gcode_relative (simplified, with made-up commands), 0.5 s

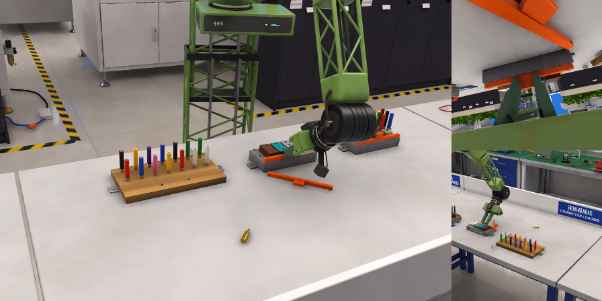R 830 41 40, -70 -23 -67, 30 -95 0, 25. Base. Camera 1832 -333 583, -87 17 -46, 16 98 6

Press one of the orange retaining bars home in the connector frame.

G91 G1 X-0.2 Y0.8 Z6.9 A0.2 B0.1 C0.0 S34.8
